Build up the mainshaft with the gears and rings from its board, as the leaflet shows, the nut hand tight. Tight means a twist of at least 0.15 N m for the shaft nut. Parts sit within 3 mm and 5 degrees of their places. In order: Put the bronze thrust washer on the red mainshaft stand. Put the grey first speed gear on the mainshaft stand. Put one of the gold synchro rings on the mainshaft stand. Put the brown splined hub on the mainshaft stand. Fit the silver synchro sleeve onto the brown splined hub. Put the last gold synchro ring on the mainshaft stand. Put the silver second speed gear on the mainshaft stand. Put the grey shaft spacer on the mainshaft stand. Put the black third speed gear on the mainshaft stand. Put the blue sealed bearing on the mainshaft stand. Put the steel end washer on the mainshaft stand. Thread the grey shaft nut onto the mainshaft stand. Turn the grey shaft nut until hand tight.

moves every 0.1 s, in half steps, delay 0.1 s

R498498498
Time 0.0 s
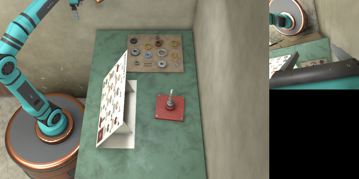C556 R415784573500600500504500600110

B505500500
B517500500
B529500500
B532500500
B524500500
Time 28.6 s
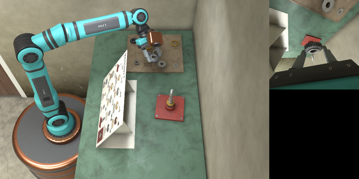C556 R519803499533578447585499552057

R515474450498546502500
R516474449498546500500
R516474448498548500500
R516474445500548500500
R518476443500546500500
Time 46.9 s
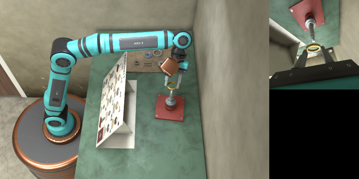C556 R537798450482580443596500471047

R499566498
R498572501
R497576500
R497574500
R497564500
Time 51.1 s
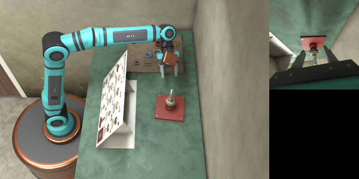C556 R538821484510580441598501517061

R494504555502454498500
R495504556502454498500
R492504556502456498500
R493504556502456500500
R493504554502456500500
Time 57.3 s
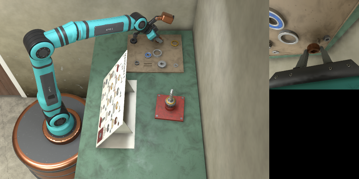C556 R530836565556581518469500595040

R504450426500528500500
R506442412500536500500
R507440407500542500500
R509444410498544498500
R508448412498546498500
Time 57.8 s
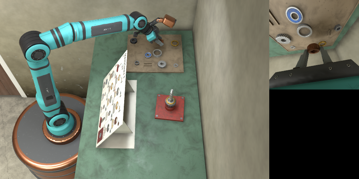C556 R531826550558581507490499599040

R507452415498546499500
R505452420500546500500
R504454421500546500500
R504456423500546500500
R503458425497546499500
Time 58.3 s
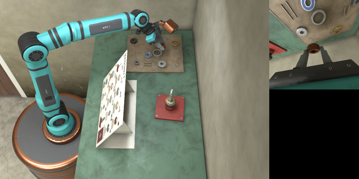C556 R533817532557581487524499597040

R502460427497546500500
R501460426497546500500
R503462425500544500500
R502464426500544500500
R500464426499546502500
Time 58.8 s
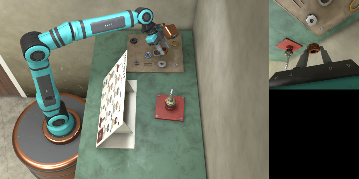C556 R534808516549581468555499583040

R501464425497546501500
R501464424497546501500
R501466422498546499500
R501466420500546500500
R500468418500546500500
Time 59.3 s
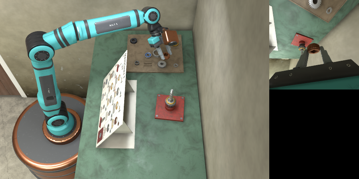C556 R535801500535581453580500560040

R500468413500546500500
R501470409498544502500
R504472402498544502500
R504474390498544502500
R504478382498542500500
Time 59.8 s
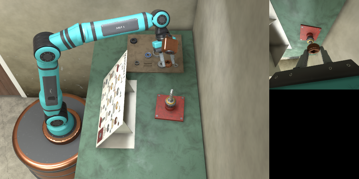C556 R535795481517581444596500530040

R506484377498532500500
R509490381500520500500
R508506396
R506524419
R503542450
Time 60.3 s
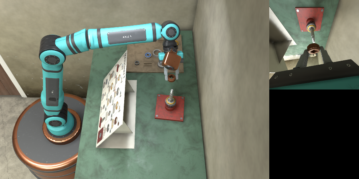C556 R537793456505581442600500508040

R500552473
R500550490
R499542496
R498528500
R498518500
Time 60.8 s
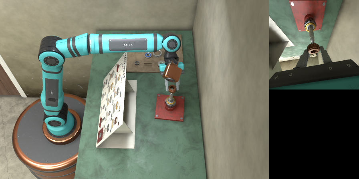C556 R538803449505581442600500508040

hold
hold
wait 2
R498498500
R498502500
R498506500
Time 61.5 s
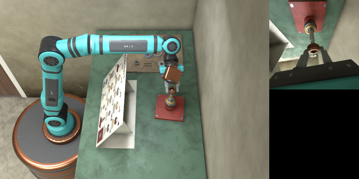C556 R538806449505581442600500508040

R498508500
R498510500
R498510500
R498510500
R496510501
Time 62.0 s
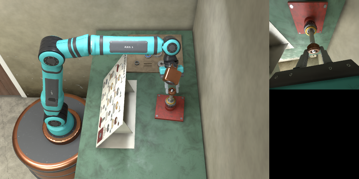C556 R538808449505581442600500508040

R496512501
R498512499
R498510499
R498510500
R498510500
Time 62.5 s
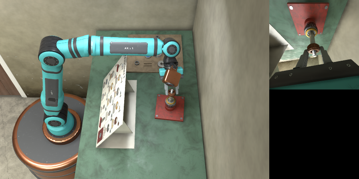C556 R538811449505581442600500508040

R498510500
R498512500
R498512500
R498512500
R498510500
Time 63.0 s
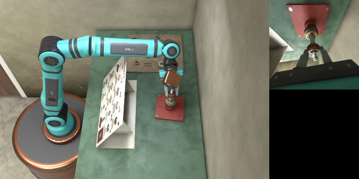C556 R538815449505581442600500508040

R498510499
R498510499
R498510500
R498510500
R498510500
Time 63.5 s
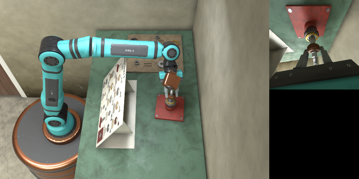C556 R538818449505581442600500508040

R498512500
R498512500
R498510500
R498510499
R498510499
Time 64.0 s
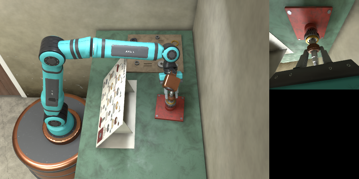C556 R538821449505581442600500508040

R498510500
R498512500
R498514499
R498512499
R498510500
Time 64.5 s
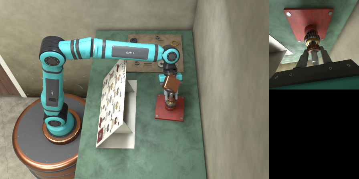C556 R538824449505581442600500508040

R498510500
R498508500
R498506499
R498504499
hold
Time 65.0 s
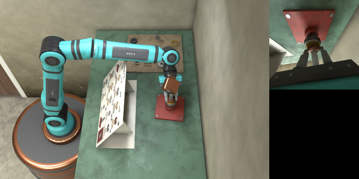C556 R538827449505581442600500508040

hold
R498496500
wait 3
R498498499500500500514
hold
hold
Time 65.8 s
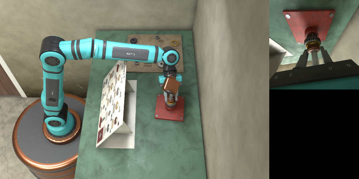C556 R538827449505581442600500508052

hold
R499494504
R497486513
R495474530
R493458549
R492452568500496500500
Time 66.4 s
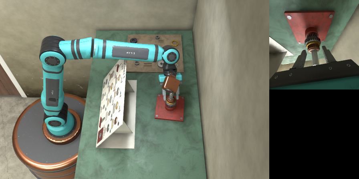C556 R538825451504581442600500508054

R489460583500484500500
R488476589500472500500
R488492588500462500500
R489502581500458500500
R489506573500454500500
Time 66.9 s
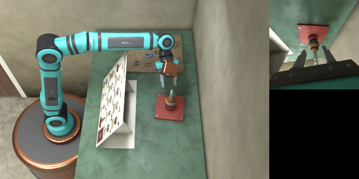C556 R536818469512581442598500522054

R492508566502454500503
R492506562502452498500
R493508560502454498500
R491506557502454498500
R492508556502454501504
